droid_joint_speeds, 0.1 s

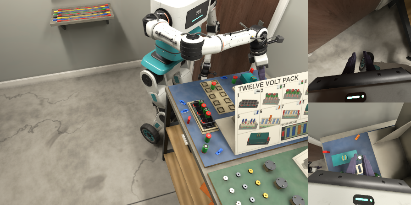R joints 100 22 -95 89 86 -69 36, 569 -15 989, 35 23 -91, 54 -84 0, 21. L joints -1 37 -75 57 -159 22 -87, 109 331 369, 0 0 -100, 57 -82 0, 30. Torso joints 348. Base. Camera 689 -947 1672, -45 50 -74, 74 67 0

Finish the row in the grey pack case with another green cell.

[0.10, 0.60, -0.07, 0.69, -0.30, -0.24, 1.01, 1.00, 0.00, 0.00, 0.00, 0.00, 0.00, 0.00, 0.00, 0.77, 0.000, 0.000, 0.000, 0.00]
